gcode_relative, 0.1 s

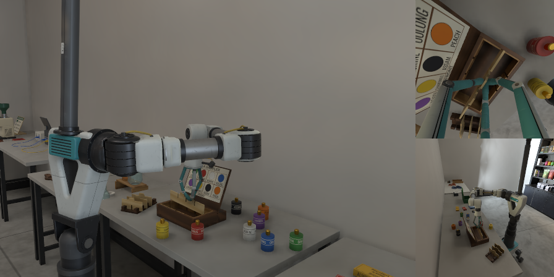R 524 -80 107, 4 12 -99, -98 20 -2, 1, tips 0 -8 199, 4 4 199, -4 4 199. Base. Camera -657 -987 610, 81 56 -16, 57 -82 1

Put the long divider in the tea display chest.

G91 G1 X-0.9 Y0.7 Z-0.1 A-0.1 B0.0 C0.5 S9.0
